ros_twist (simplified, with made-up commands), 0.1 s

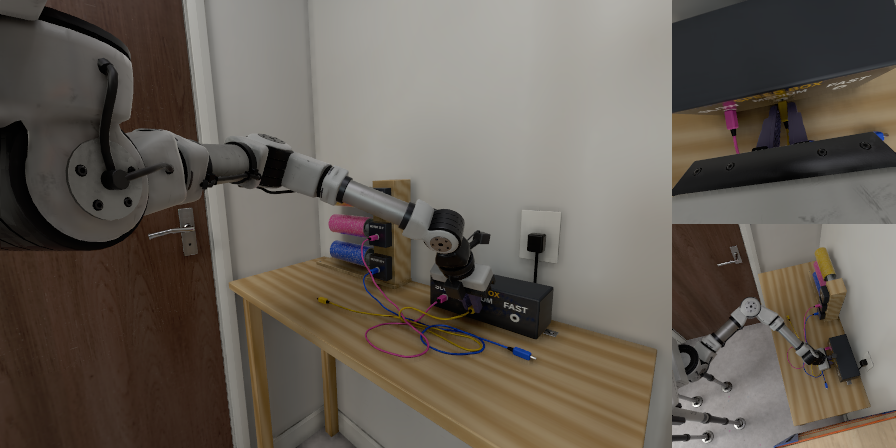R 861 -167 46, 54 -11 -83, -18 -98 1, 12. Base. Camera 190 -327 345, 77 62 -16, 62 -78 -4

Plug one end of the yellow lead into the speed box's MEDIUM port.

twist: {linear: {x: 0.010, y: -0.004, z: 0.000}, angular: {x: 0.00, y: 0.00, z: 0.00}}
gripper: {position: 0.000}
cmd_vel: {linear: {x: 0.000, y: 0.000}, angular: {z: 0.00}}
